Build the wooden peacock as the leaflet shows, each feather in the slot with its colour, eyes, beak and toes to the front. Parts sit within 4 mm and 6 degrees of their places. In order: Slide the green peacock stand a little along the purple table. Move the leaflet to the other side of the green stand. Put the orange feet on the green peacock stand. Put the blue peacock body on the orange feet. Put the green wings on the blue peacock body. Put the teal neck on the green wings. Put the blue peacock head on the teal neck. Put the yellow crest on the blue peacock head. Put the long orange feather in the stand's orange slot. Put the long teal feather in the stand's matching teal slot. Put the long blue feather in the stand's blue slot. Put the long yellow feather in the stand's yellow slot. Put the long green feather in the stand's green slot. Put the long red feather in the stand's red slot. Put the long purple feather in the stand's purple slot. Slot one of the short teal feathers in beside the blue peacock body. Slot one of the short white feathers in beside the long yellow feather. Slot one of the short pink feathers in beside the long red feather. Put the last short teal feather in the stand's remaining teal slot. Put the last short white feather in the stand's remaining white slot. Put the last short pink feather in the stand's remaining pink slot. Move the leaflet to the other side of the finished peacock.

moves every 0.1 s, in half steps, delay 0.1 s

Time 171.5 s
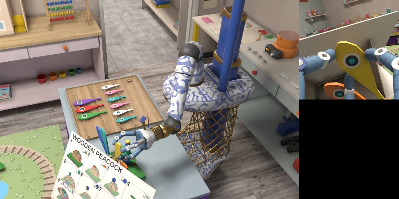C538 R471729464418500443459569559049t500468647i530518647m473516646e540678560

hold
R500504500
R500508500
R498508502
R498508502
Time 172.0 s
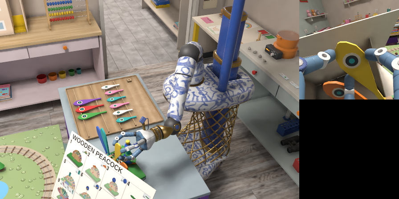C538 R471730464418500443459569559049t500468647i530518647m473516646e540678560

R498510504
R498510504
R498508504
R498506502
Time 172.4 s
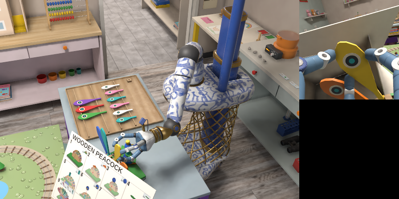C538 R470732465418500443459569559049t500468647i530518647m473516646e540679559

hold
hold
hold
R498508504i491495497m504500499
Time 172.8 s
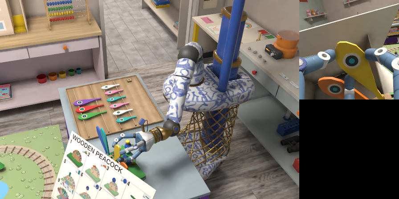C538 R470733465418500443459569559049t500468647i530518647m473516646e539680559

R496518506
R496520506
R496516506
R496514506
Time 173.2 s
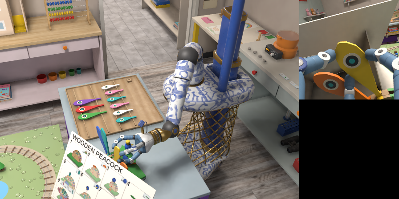C538 R469737466418500443459569559049t500469647i530519646m473516646e539681558

R498514506
hold
R500502500
R498502500
hold
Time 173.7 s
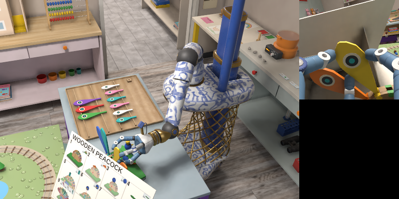C538 R469738466418500443459569559049t500469647i530519646m474516646e538682558

Rt500503499i493496499m502500500
Rt500501500i498499500m501500500
Rt500499500i500501500m500501500
Rt500499500i501501500m499501500
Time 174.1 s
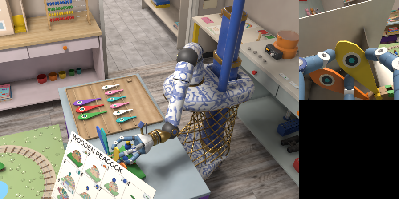C538 R469739467418500443459569559051t500467647i532519647m474516646e538682558

Rt500498500i501501500m498502500
Rt500498500i502501500m497502500
Rm496503500
hold
Rt500499500i500500499m496502501
Ri498499500m496502501
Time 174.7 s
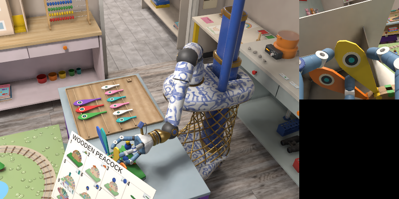C538 R469739467417500444459569559056t500464647i533520646m472518645e538682558

Ri498499500
R504500502m495501501
R508498506502500500500
R516492514506504498500
R526482524510508496500
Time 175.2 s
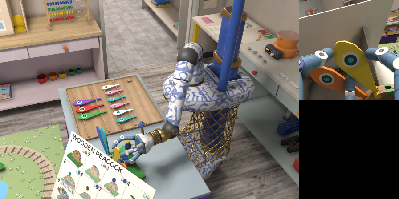C538 R470738468417501444460569560057t500464647i532519647m469519646e539680559

R529464542520516490500t500499500m500499500
R529452560530524484500i501500500m501500500
R519450580540530479500
R501456594546536473500
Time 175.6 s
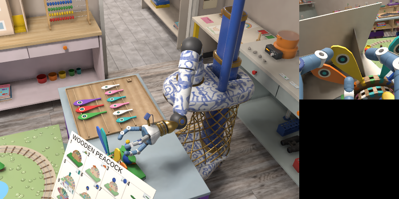C538 R476731479411517457474559576058t500463647i532519647m468519646e544665568

R479472600550536467500
R457492601550534463500
R439512599548526463500
R429526595544518461500
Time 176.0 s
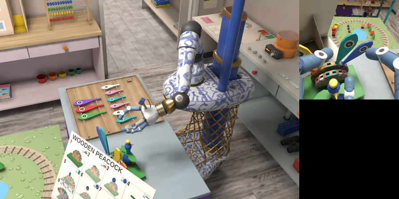C538 R470728501413549490506529595059t500463647i532519647m468519646e538657577

R423536591537508458500
R421544587529500456500
R421550585521494456500
R421556583517488456500
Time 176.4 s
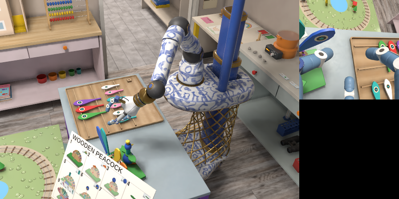C538 R454737521432573509513500599059t500463647i532519647m468519646e523657585

R423558583513482454500
R425558585507476454500
R425558585503472456500
R427560587503470458500
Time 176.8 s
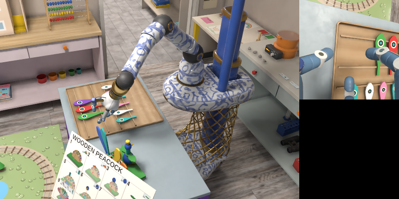C538 R438751539459591507497491599059t500463647i532519647m468519646e504661598

R427560589500470460500
R427558589498470462500
R433552585498474466500e417590567
R441544575498478472500e431594555
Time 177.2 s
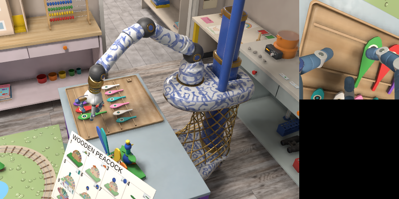C538 R423763558486599501472495596059t500463647i532519647m468519646e485677612

R455532557498486480500e458572529
R474520536498492488500
R490510516
hold
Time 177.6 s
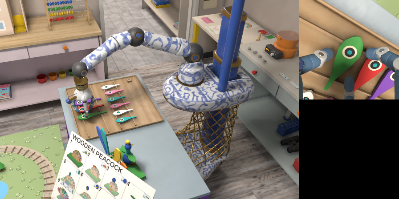C538 R415770569500600499463501593059t500463647i532519647m468519646e479688617

R500500500
hold
Rt500497500i502501500m498501500
R500504498
R500512498
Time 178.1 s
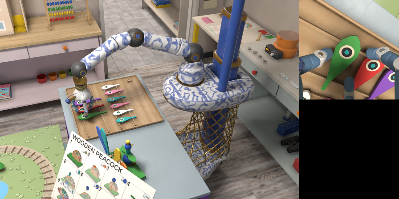C538 R414770569500600499463501593062t500461647i534520647m467520646e479688617

R502524498
R502530498
R502526500
R500516500
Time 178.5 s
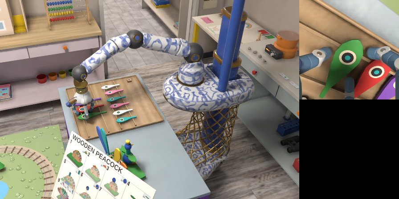C538 R415776569500600499463501593063t500460647i534520647m466520646e478691616

R500506500500498500500
hold
hold
Rt500504500i498498500m502498500
Rt500506500i496497500m504497500
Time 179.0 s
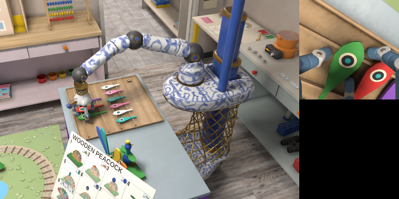C538 R415777569500600499462501593063t500460647i534520647m466520646e478691616

Rt500506500i496497500
Rt500506500i496498500m504498500
Rt500501500i495498500m504498500
Rt500503499i497498499m502499500
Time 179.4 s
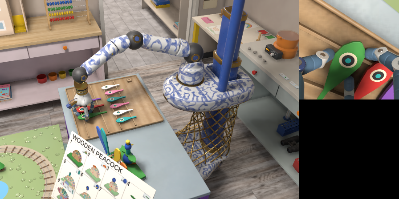C538 R415777569500600499462501593054t500466647i531518647m470518646e478691616

Rt500506498i494495498m505496498
Rt500508498m505496498
Rt500508498i494494498m506496498
R500494500m504496499
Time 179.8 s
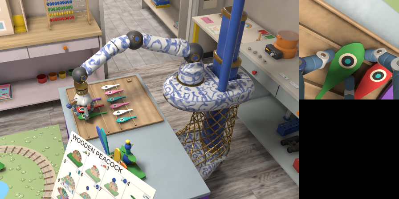C538 R415777569500600499462501593050t500467647i529518646m472517646e478691616

R500490500
R500482500
R500476500
R500472500
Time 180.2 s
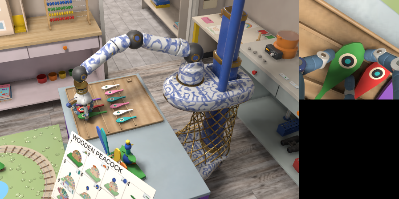C538 R415774569500600499462501593050t500467647i528517646m473517646e478690616

R500470500
R500474500
R500480502i495493498m503495499
R500488502
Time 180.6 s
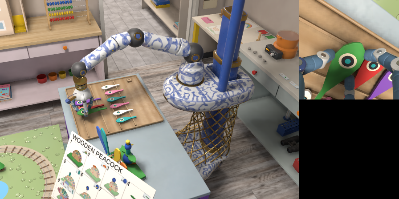C538 R415768569500600499462501593050t500467647i528517646m473517646e479688617

hold
hold
hold
R508492488500504502500
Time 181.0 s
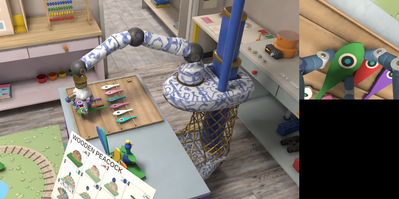C538 R415767569500600499462501593050t500467647i528517646m472516646e479687617

R518480472502506508500
R533464452500508518500i496493498m503496499
R545450437498512528500
R555440425498514540500
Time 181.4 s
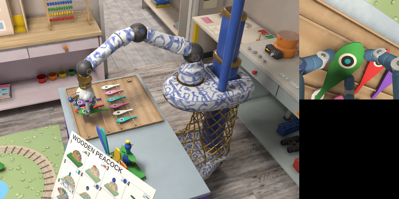C538 R421760559487599499469496595050t500467647i529517646m472516646e485676614

R561434417495514546500
R563432413495512550500e597414443
R563432413495510554500
R565432411493506554500
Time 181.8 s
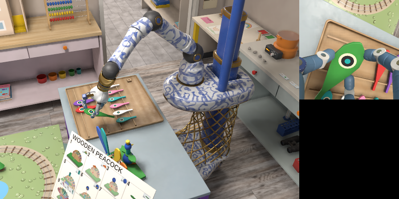C538 R433746540451587499481490598050t500467647i529517646m472516646e505657603

R565434411491502554500
R563438411489498552500
R565442409489494550500
R563444407489488548500m502495499
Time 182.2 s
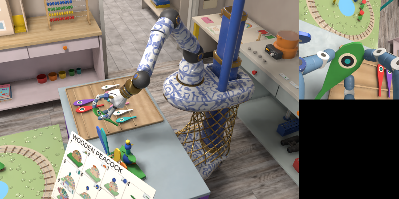C538 R447731521422562493483490598050t500467647i529517646m472516646e522652591

R561450405487480546500
R555458401487472544500
R547468399487466544500
R531484402483464542500
